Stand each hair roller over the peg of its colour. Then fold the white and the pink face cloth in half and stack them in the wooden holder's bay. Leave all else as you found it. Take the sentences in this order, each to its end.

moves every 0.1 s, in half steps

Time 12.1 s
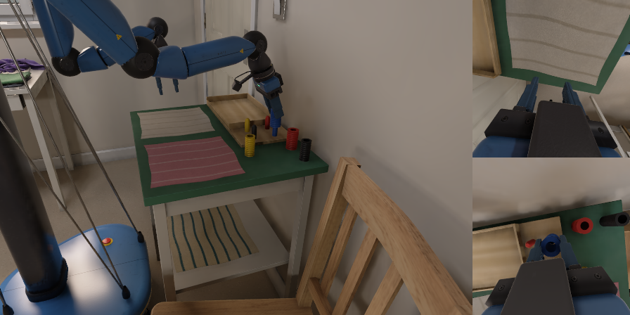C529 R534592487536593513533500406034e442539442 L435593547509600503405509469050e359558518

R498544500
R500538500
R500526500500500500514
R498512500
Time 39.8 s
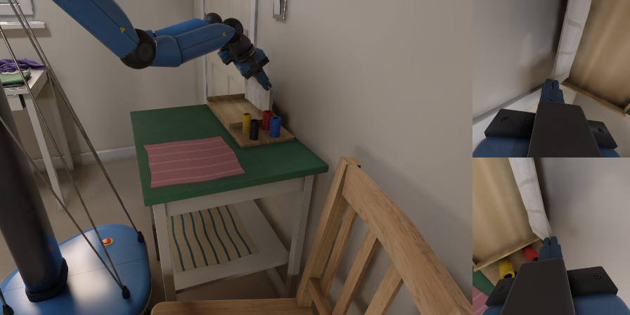C529 R529579519555581519577442527003e437536455 L510579572555581519423558473003e403544534

hold
hold
hold
hold
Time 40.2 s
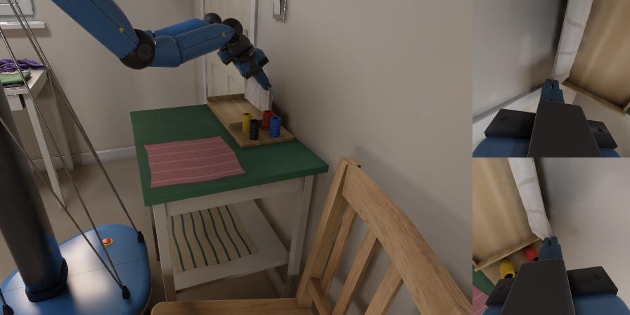C529 R529579519555581520577442527003e437537455 L510579572555581519423558473003e403544534

hold
hold
hold
hold
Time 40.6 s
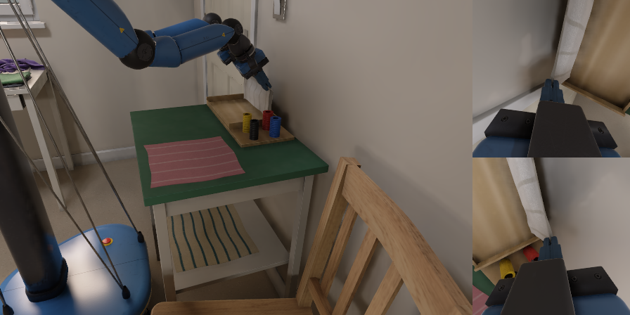C529 R529579519555581520577442527003e437537455 L510579572555581519423558473003e403544534

hold
hold
hold
hold
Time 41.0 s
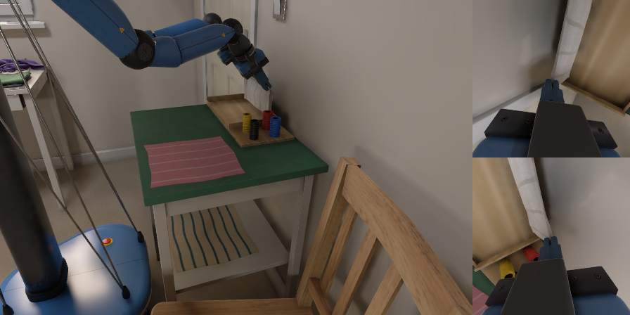C529 R529580519555581520577442527003e437537455 L510580572555581519423558473003e403544534

hold
hold
hold
R498516498500500498500 L498518500500498498500
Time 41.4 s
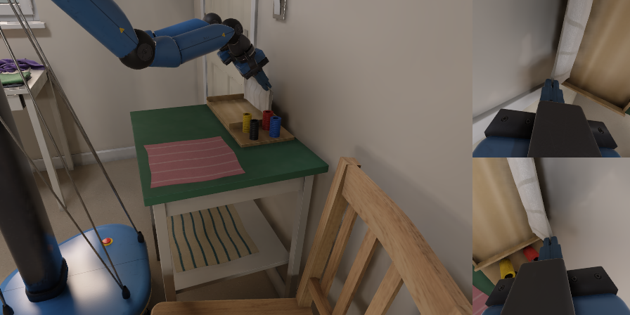C529 R529580519555581520577441527003e437537455 L510580572555581519423558473003e403544534

R492534498 L492534500
R480536492500500496500 L480536494502500496500
R468530488502500494500 L468530490504500494500
R460534484502500492500 L460534486504500492500
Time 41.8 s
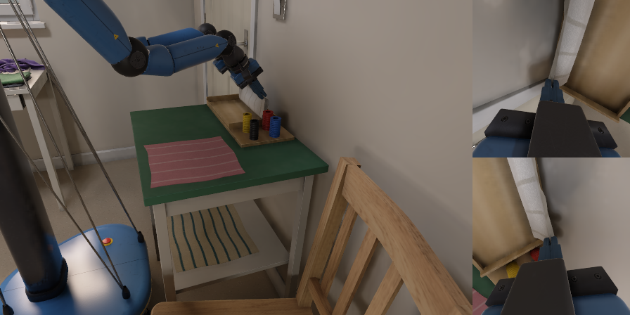C529 R524588518557579520575439526003e432541452 L505588570558579520425561473003e397547531

R456536484504500488500 L456536484504500490500
R456538484504500488500 L456538486504500488500
R458540484504500488500 L458538486504500488500
R460540484504500488500 L458540486504500488500
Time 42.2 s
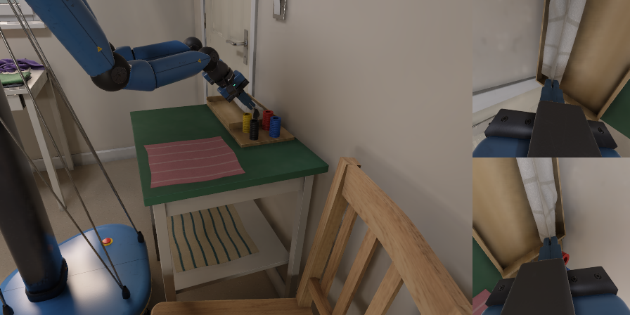C529 R514596514564573523569432525003e422548445 L496596567564573522431568475003e384553527

R460538484504500488500 L458540486506500488500
R460536484504500488500 L460536486506498490500
R460534484504500490500 L462532486504498490500
R466526486502500494500 L466524488
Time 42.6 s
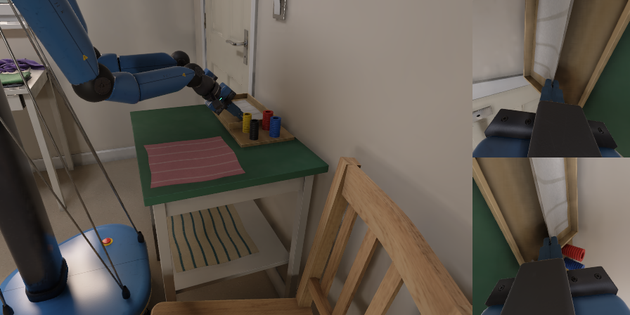C529 R506603512569568525564426523003e413553438 L488603564569568525436573477003e372557522

R472518490500500498513 L472518492502500498513
R486508494 L484510496
hold
R500500500
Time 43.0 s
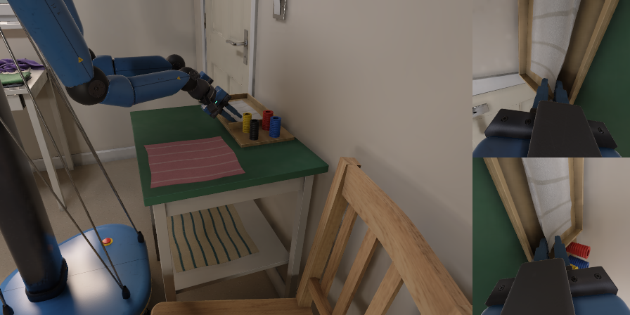C529 R503606510570567525563426523016e410554436 L484606563570567525437574478016e368558521

hold
hold
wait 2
R486488496 L486488494
R470476490 L470476488
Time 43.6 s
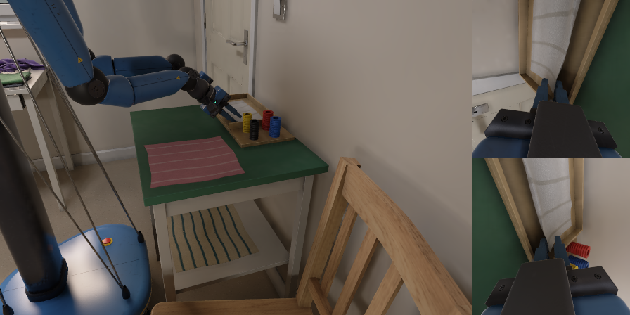C529 R502605510570567525563426523016e409555435 L484606563570567525437574478016e367558520

R462470486498500504500 L462470486498500504500
R458468482496500510500 L458468484496500510500
R446462477492502524500 L446460479490500524500
R436458467486502538534 L436458467486500538534
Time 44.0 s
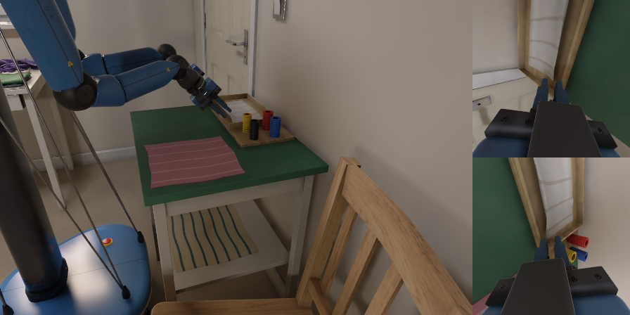C529 R493599506566572523568430524016e405556430 L474599559565572524432569476016e361558518

R441468443484500542500 L441468441484502542500
R455486412486500540500 L457486414486502540500
R471504392488502532500 L475502396490502532500
R485516384490502524500 L489514386492502524500
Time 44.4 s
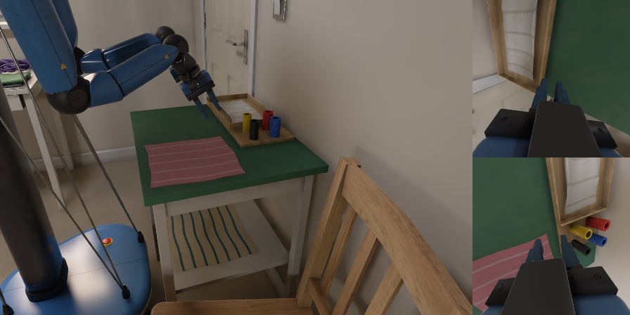C529 R481593489540591514585457530045e403557425 L463594541540590514414543470026e363558518

R491522382492502522500 L493520382492500522500
R491522384492502522500 L495522384492500522500
R491522384492502522500 L497520386490502522500
R491520384492502522500 L495520386490502522500
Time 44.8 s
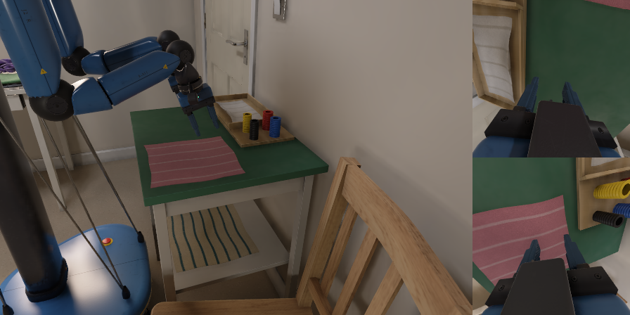C529 R479598463525596509591474531050e397558418 L462598516525596509409526469050e369558516

R491520384492502520500 L495520384492502520500
R491520384492502520500 L495520382492502520500
R491520384490504520500 L495518384492502522500
R491518390492502520500 L495516390492502520500
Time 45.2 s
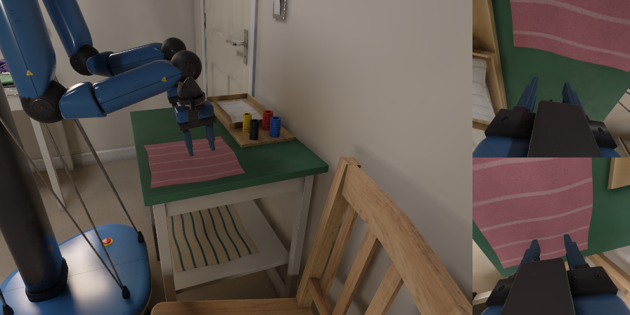C529 R477602438510599504595490531050e395558416 L460602491509599504405510469050e379555510

R493514408494502516500 L495514410492502516500
R495510432494502512500 L495510434494500512500
R498506464 L498504464
hold
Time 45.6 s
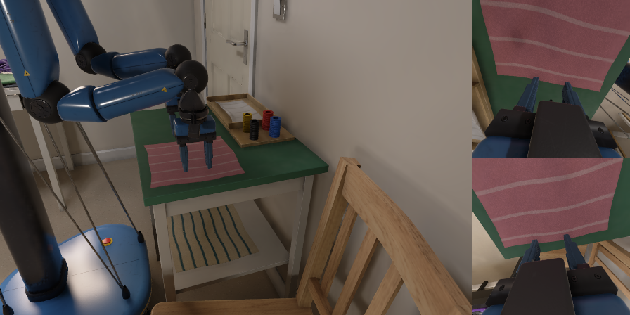C529 R476605423501600501595499530050e397558416 L460605476500600500405501469050e385553505

R498500500498500502500 L500500500
hold
hold
hold
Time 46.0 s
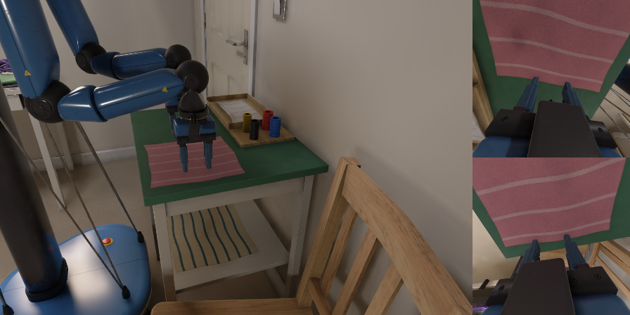C529 R476605423500600500595500530050e397558416 L460605476501600500405501469050e385553505

hold
R500500498
hold
hold
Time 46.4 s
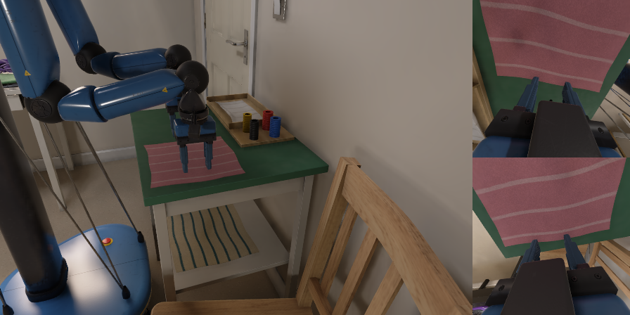C529 R476605423500600500595500530050e397558416 L460605476501600500405501469050e385553505

hold
R506520502 L500520498500500502500
R510540504500498498500 L500540498
R508538504 L502538498
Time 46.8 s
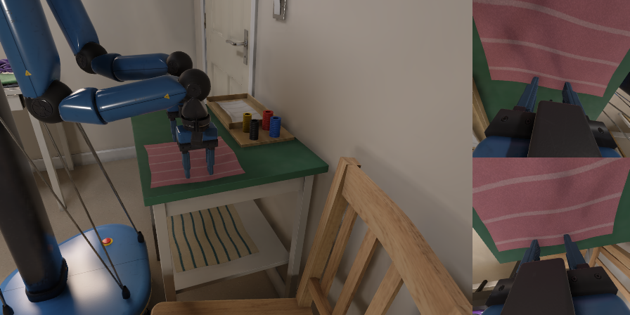C529 R477610423500600500595500531050e398558416 L460610476500600500405500469050e386553505

R504526502 L500524500
R502512500500500500500 L500512500
hold
hold
